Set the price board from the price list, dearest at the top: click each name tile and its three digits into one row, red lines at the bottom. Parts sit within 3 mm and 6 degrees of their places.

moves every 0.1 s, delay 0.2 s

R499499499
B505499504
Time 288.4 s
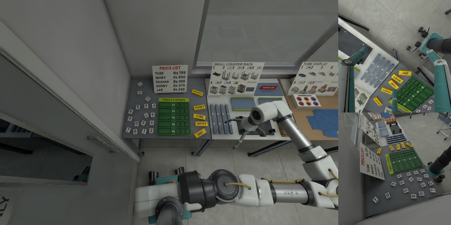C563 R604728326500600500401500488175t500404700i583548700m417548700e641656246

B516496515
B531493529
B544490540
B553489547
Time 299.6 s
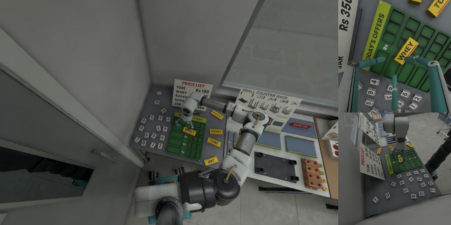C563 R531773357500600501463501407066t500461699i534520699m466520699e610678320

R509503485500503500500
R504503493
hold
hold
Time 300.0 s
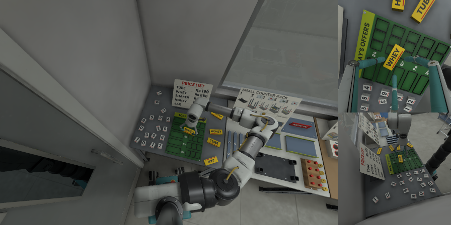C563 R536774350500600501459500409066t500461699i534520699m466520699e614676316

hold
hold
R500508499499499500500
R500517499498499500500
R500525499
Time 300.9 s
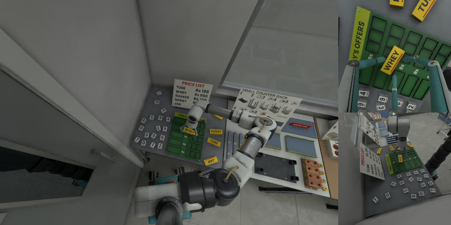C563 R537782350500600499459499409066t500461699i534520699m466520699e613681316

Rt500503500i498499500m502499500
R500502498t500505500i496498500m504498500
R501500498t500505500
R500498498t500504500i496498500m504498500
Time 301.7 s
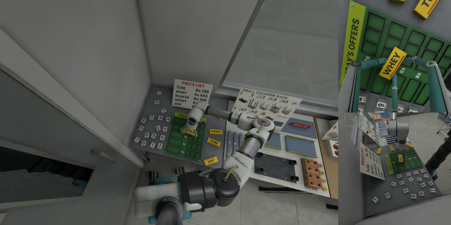C563 R537786349499600498459498409048t500467699i525516698m476516699e613681315

R488478515500496499500t500516496i507488501m494487501
R479482528500494499500t500512497i519491503m481491504
R472487538501492500500t500509498i519494503m481494504
R468493544501491500500t500508499i516497503m484497503e466500529
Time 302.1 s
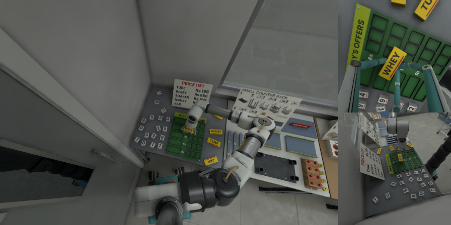C563 R535780352499600498461498408031t500467699i509514695m492514695e610680318

R467497544501491500500t500506499i509499501m490498501
R470501540501492499500t500504500i503500501m497500500
R475504533501493500500t500503500i502500500m498500500
R482507524501495500500t500504500i500499500m500499500
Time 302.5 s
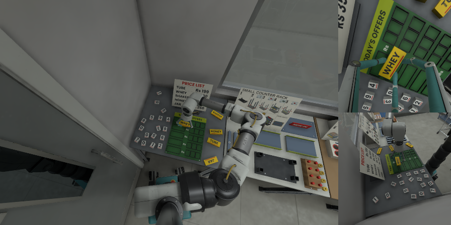C563 R526778366500600499470499405049t500466699i525516698m476515699e599680327

R489509515m499498500
R494508507501498500500t500503499i502499500m498499500
R497506502t500502499m497499500
Rt500501500i503499501m497500501
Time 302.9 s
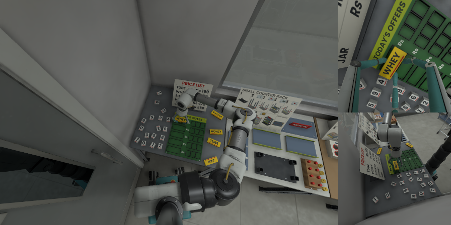C563 R521781373500600499475499403049t500466699i525517699m476516699e593682331

R499501499501500500500t500503500i500498500m500498500
R499499499t500508499i495495499m506495499
Rt500511498i490493497m510492497
Rt500508498i493495498m506494498
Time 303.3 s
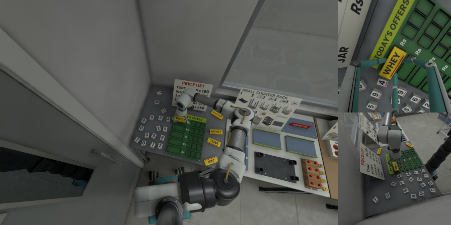C563 R520782374500600500476500403051t500466699i526517699m474517699e593683331

Rt500506499i498497499m501497499
R499499499t500503499i503498500m497499500
R499503499i504498501m496499501
R499507499t500502500i504498501
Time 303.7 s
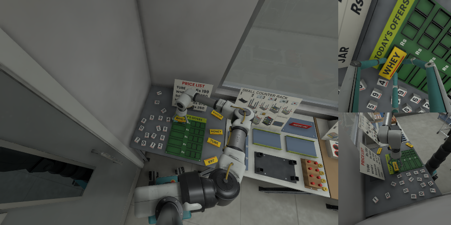C563 R520782374500600500476500403047t500467699i524516698m476516698e593683331

R499510499499500500500t500503500i502498500
R499510499i499499500m501498500
R499508499t500501500i499500500m501500500
R499506499t500500499i500501500
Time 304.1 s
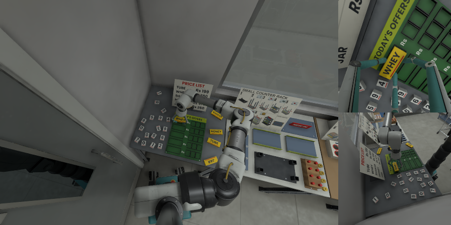C563 R520785374500600499476499403051t500466699i526516699m474517699e592684331

R499502499t500499500i501500500m499501500
R499498499t500498500i502501500m498501500
R499490499t500497500i503501500m497501500
R499483497t500495500i506503500m494503500
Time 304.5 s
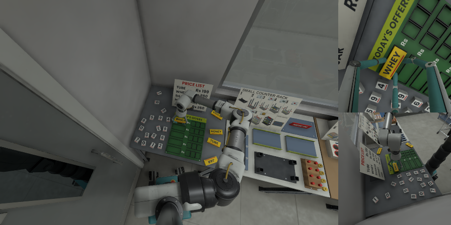C563 R520787374500600499476499403052t500465699i526517699m474517699e592685331

R497484488t500497500i506502500m494502500
R495489479501500499500m495501500
R494496477
R495501480m498500500
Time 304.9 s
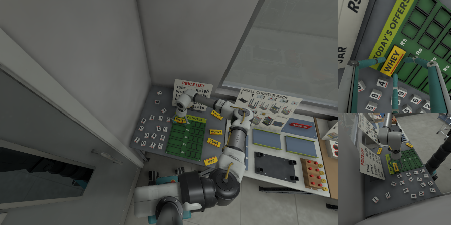C563 R520783372500600499476499403064t500461699i532520699m468520699e594683330

hold
R498501493
hold
hold
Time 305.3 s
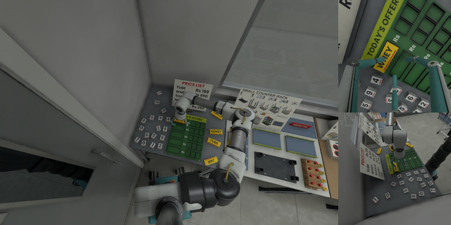C563 R519783367500600500476500403065t500461699i533520699m466520699e594683330

hold
R499499499
R499500499
R499506499500501501500
R499512499
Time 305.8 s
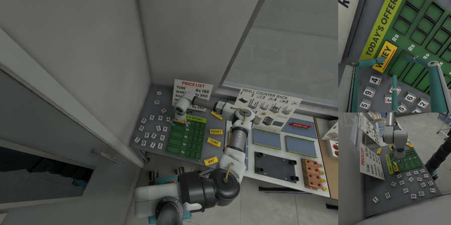C563 R519783367500600500476500403065t500461699i533520699m466520699e594684330

R499517499
R499520499t500499501
R499520498
Rt500496502
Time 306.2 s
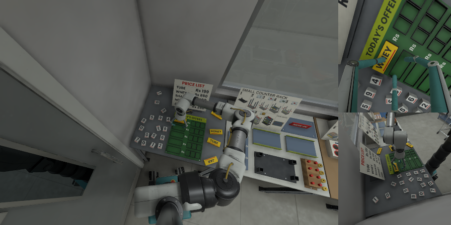C563 R518785369500600502475502403064t500463698i533520699m466520699e594685331

Rt500494503
Rt500493504
hold
Rt500492505
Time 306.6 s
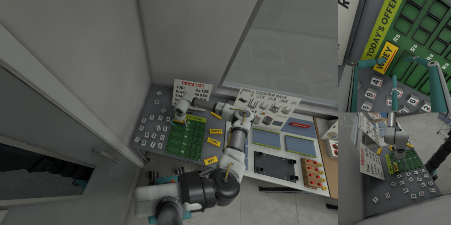C563 R518786370500600504474504403063t500465697i533520699m466520699e594685332

R499516497t500491505
R499508497
R500500497t500490504
R505491496
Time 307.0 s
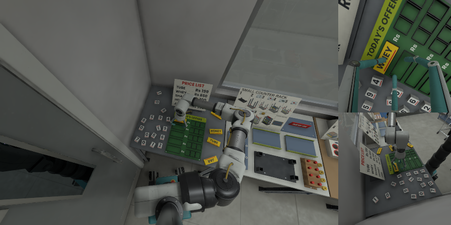C563 R518785370500600505474505404063t500464699i533520699m466520699e594685332

R513485495495498501500t500491502
R529483492497497500500e527486486
R543484488498496500500t500502498e538484477
R556490484499495500500t500506497e545484469
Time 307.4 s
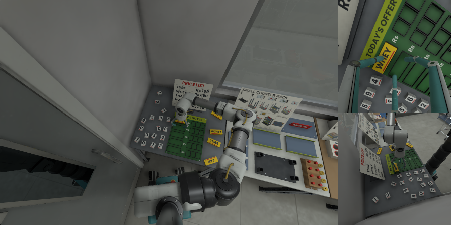C563 R522782366500600501476501403070t500454702i533520699m466520699e598683328

R563494483499495500500
R567498482500495500500
R568499482500494500500
R568499482500494500500
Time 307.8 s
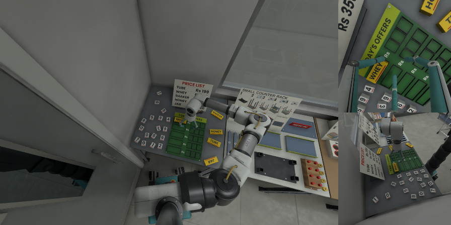C563 R541780362500600500481500402066t500460699i533520699m466520699e612678317

R569499482500494500500
R569499482500495500500
R568499482500495500500
R567499482500495499500
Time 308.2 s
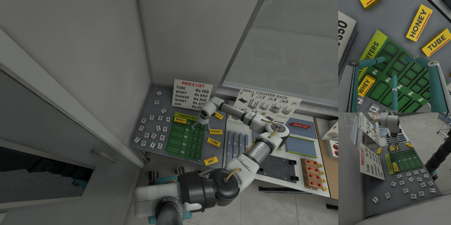C563 R562780357499600500487500401066t500460699i533520699m466520699e625674302

R564501484500495499500
R556505485500496499500
R546509488500496500500
R532512491
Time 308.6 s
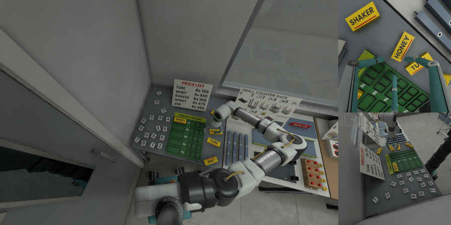C563 R582781352500600500492500400066t500460699i533520699m466520699e633671289

R519513494500498500500
R509511496
R503508498
hold
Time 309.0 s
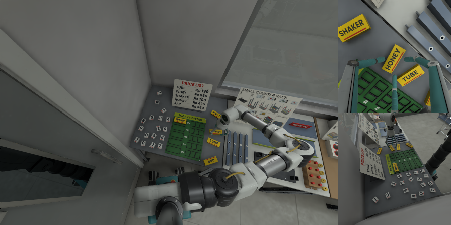C563 R591785350499600500495500400066t500460699i533520699m466520699e634670284

hold
hold
hold
R499503499500499499500
R500506499
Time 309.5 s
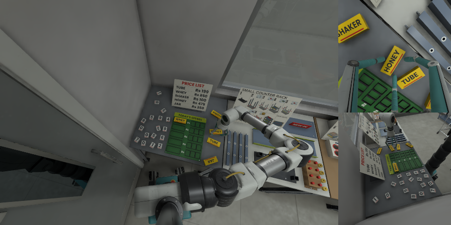C563 R591786350499600500495500400066t500460699i533520699m466520699e634670285

R500509499
R500510500
R499508499
R499505499t500503500i498499500m502499500
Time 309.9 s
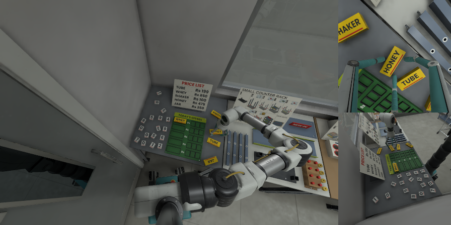C563 R591788350500600500496500400066t500460699i533520699m466520699e634671286

R500502499t500505500i496497500m504498500
R501500499t500505500
R501498499t500504500i497498500m504498500
R500495499t500511498i487492497m514492497
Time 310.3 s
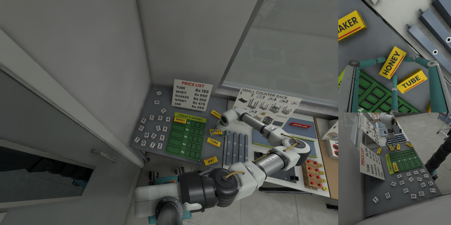C563 R591790350500600500496500400059t500464699i531518699m468518699e633672286

R500489499t500527492i467481489m533481489
R498482499t500538487i456474481m543474481
R492474500500501500500t500529491i476480490m523480490
R481469501500502500500t500520495i495487497m505487497
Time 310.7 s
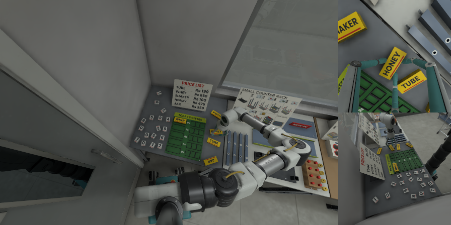C563 R592789350500600500496500400037t500468699i515515696m485515696e634671285

R465472503500503500500t500513497i510491502m490492502e496495512
R449478505500504500500t500510498i515494503m486494503
R438487507500505500500t500507499i517495504m483495504
R433493507500505500500t500505499i515497503m485497503
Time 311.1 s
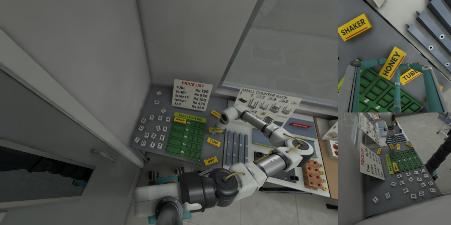C563 R585781351500600500494500400031t500467699i507515694m493515694e633670288

R430497507500505500500t500504500i509498502m491499502
R430498507500505500500t500503500i506500501m494500501
R429498507500505500500t500502500i505501501m495500501
R429498507500505500500t500501500m495500501e465511545
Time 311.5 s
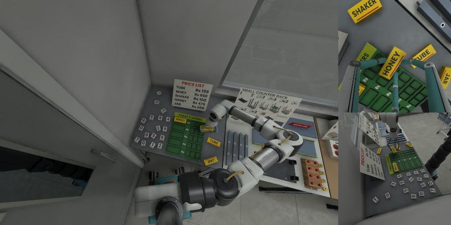C563 R565778353500600500489500401046t500466699i522515698m478516698e626673301

R429499507500505500500i504499501
R430499507500505500500i503499500m497500500
R432499507500505500500
R435499507501505500500t500502500i500499500m499499500
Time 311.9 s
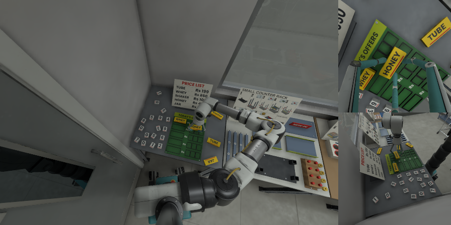C563 R543778356500600500483500401052t500466699i526517699m474517699e613677316

R442502505501504500500t500506499i495497499m505496499
R450504504t500510498i489494497m511493497
R464507502500502500500t500510498
R477509502500502501500t500507499i496495499m504496499
